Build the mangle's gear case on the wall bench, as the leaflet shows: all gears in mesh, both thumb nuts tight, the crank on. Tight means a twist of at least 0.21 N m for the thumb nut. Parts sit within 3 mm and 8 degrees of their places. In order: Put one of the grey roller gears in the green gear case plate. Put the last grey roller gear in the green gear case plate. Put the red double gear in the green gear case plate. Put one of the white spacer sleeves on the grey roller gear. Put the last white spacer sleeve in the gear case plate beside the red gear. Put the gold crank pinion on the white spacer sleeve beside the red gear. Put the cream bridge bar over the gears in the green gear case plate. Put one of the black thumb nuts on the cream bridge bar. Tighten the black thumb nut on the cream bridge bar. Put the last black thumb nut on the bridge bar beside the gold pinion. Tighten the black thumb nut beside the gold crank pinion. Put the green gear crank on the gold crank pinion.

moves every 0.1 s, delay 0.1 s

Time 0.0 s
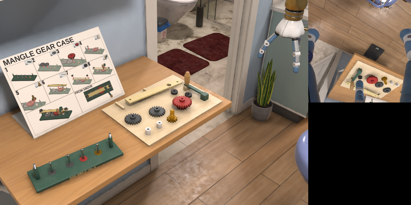C535 R612649530500600501424500435142t500418647i571541647m429541647e657565465

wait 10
B501502500
B505508500
B510515500
B515523500
B520530500
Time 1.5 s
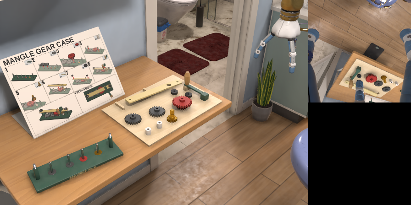C535 R605649529500600500424500435142t500418647i571541647m429541647e650565464

B525537500
B529543500
B532549500
B534552500
B537557500
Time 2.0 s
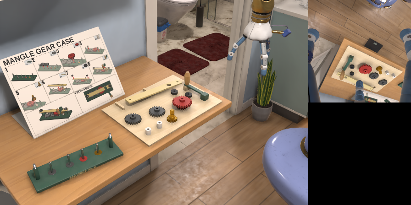C535 R577649525500600501424500435142t500418647i571541647m429541647e622565461

B539559500
B539559500
B540560500
B539559500
B537557500
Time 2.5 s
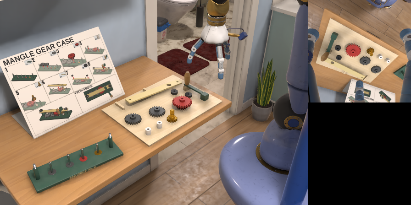C535 R540649520500600501424501435142t500418647i571541647m429541647e585565456

B536555500
B533550501
B530545501
B526539500
B521533500
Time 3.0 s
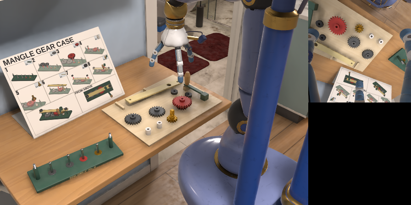C535 R508649516500600501424501435142t500418647i571541647m429541647e555565452

B517526500
B512518500
B507510500
hold
hold
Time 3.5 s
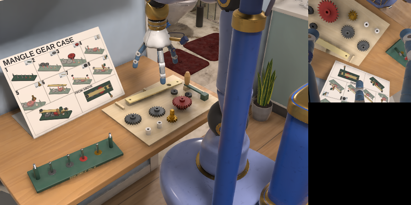C535 R500649515500600501424501434142t500418647i571541647m429541647e544565451

hold
R500499500t500505500i496498500m504498500
R500498500t500510500i491495500m509495500
Rt500512500i490494500m510494500
Rt500510500i491495500m509495500
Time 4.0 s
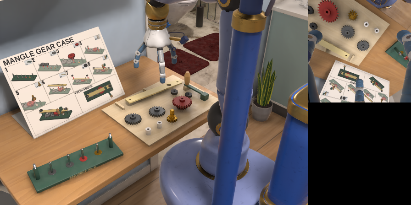C535 R500648515500600501424500434129t500427647i563536647m437536647e545565450

Rt500507500i491495500m509495500
Rt500505500i491495500m509495500
Rt500505500i491495500m509495500
R499501501t500506500i491495500m509495500
R498506504501501499500t500507500i491495500m509495500
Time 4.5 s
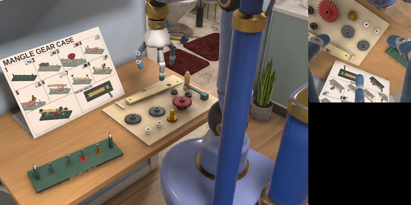C535 R500649515500600501424500434102t500438647i550529647m450529647e545565451

R497514509502502498500t500508500i491495500m509495500
R496525514503502498500t500508500i490494499m510494499
R496535519503503498500t500508500i490494495m510494495e476504516
R498545522502504497500t500508500i490494491m510494491e474507524
R501551522501505499500t500508499i490494487m510494487e477509531
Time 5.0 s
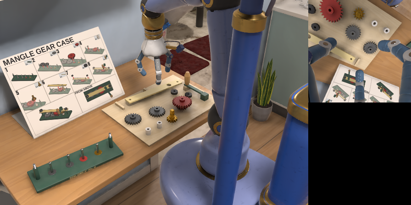C535 R498663523505600504421506438071t500450647i535520643m465520643e534567458

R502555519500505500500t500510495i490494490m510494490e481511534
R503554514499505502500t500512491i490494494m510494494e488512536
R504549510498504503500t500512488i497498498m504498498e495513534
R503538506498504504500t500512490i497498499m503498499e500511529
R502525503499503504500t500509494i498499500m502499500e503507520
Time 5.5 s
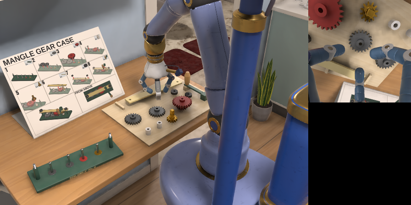C535 R500691530502600500416501445041t500469634i524513633m476513633e528573476

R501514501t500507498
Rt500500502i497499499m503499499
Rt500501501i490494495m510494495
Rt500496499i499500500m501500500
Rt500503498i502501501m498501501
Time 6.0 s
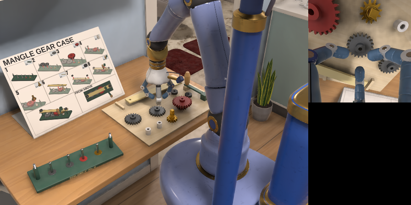C535 R500693530500600500416500446030t500471633i518510631m482510631e528574479

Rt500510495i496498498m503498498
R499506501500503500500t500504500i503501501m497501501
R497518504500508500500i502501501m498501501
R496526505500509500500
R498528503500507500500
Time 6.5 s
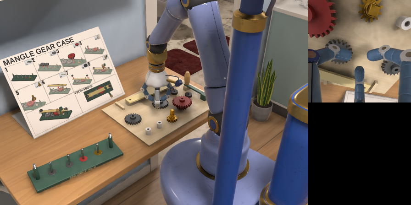C535 R499699531500600500412500453032t500476633i521512632m479512632e525577483

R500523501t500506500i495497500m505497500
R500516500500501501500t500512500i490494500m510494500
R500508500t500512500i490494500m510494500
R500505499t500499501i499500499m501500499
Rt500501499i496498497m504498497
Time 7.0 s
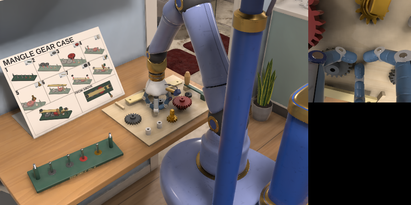C535 R499706531500600500410500456012t500487631i513507632m487507632e523580487

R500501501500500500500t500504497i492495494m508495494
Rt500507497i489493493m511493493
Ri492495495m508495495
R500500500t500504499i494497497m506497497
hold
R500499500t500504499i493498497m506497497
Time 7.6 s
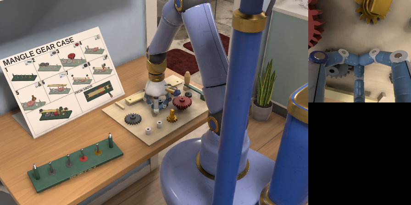C535 R499707532500600500410500456000t500491629i507502629m493503629e523580487

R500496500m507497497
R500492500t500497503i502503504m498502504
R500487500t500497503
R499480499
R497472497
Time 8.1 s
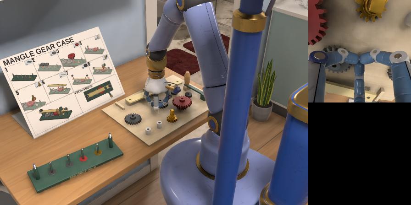C535 R499701532500600500410500456004t500489632i509505632m491505633e525578484

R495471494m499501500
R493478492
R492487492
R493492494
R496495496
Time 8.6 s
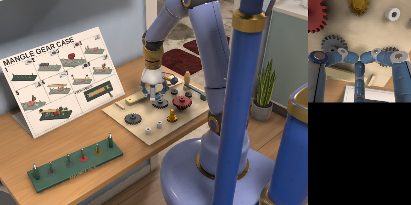C535 R495691528500600500410500456005t500489633i509505633m491505633e527574477

hold
hold
hold
R504501508500494500500t500495500i505503500m495503500
R509501517500487500500t500489500i510506500m490506500
R514501526500481500500t500487500i512507500m488507500
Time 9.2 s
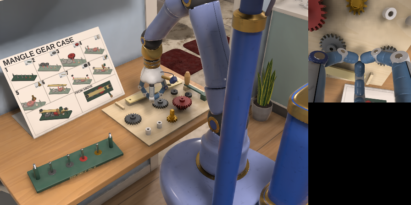C535 R496691530500600500413500451010t500487633i511506633m489507632e527574479

R516500529500478500500
R513501525500481500500
R509501519500486500500
R506500513501491500500
R505500508501494500500
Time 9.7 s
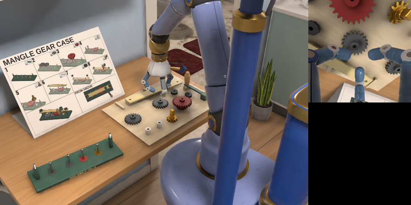C535 R502691542500600499433499426034t500475633i521512633m478513633e530577486

hold
hold
R500499500
hold
hold
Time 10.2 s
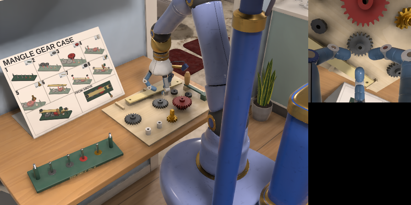C535 R503691544500600500436500424034t500475633i522512633m478513633e530578487

hold
R498509500500501500500
R497518500500502500500
R496525500500502500500
R496528500500502500500
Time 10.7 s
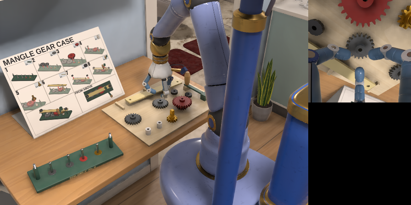C535 R502698544500600500434500425034t500475633i522512633m478513633e529580490

R497524500
R499517500t500504500i497499500m502499500
R501511500t500509500i492496500m507496500
R500508500t500512500i489494500m510494500
Rt500510501i491494501m510494501
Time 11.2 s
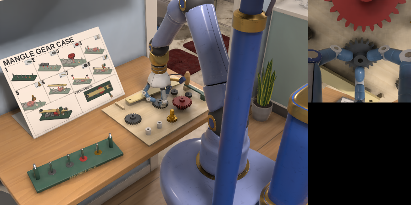C535 R502705544500600500433500426019t500483632i516510632m485509632e526584494

Rt500497500i499499500m499500500
Rt500499498i496496497m501500497
Rt500502496i492494493m504498494
hold
Rt500506498i490495496m505497497
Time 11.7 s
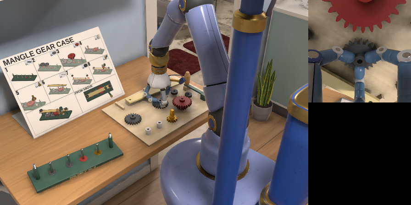C535 R502706543500600500433500425017t500483630i516510630m488507629e526584494

Rm504497498
Rt500505499
R500502501
R500499500
R499493500
R499485500
R498475498t500506497i493493495
R497468496
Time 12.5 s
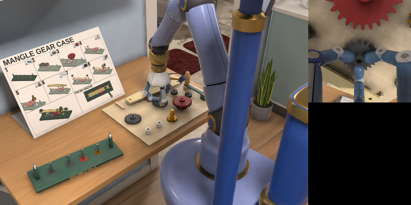C535 R501700543500600500433500426017t500482631i514510632m487506630e528581491

R494473493
R492482492i493493494
R493490493
R495493494
hold
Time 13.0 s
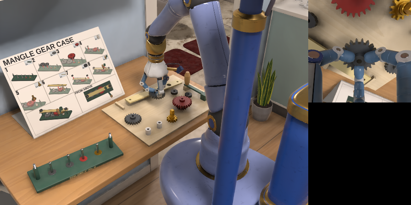C535 R498691540500600500433500426017t500482632i514509632m487506630e529577485

hold
hold
R495492493500499500500
R487486485
R475485471500497500500
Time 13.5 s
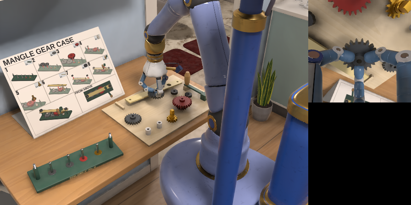C535 R495688537500600500434500425017t500482632i514509631m487506630e529576482

R465490460500496500500
R459494454500495500500
R457496451500495500500t500507496i493492494m504498498
R457498450499495499500
R457499450499495499500
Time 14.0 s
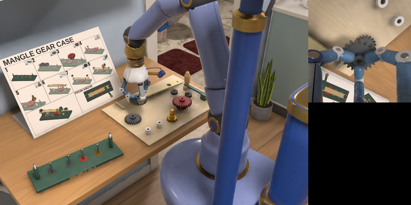C535 R476685516501600501440501420017t500482631i514509631m487506630e523573472

R457499451500495500500
R457499451500495500500e480503486
R458499451500495500500
R458500451499495500500
R457499450499495500500
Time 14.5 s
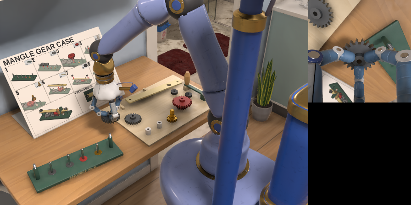C535 R453685490502600501447502415016t500483631i514508631m486506631e512575466

R457499451500495500500
R457499451500494500500
R458500451499495500500
R460500453499495501500
R464499458500495501500
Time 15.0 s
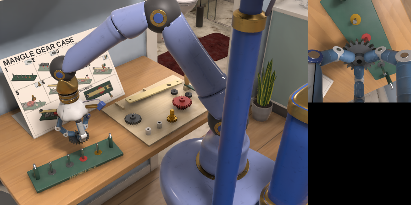C535 R430685465503600501455502410016t500483631i514508631m486507631e497583460

R472499467
R480499476500498500500
R487499485
R492499491500499501500i492494494m504496498
R497499496500499501500
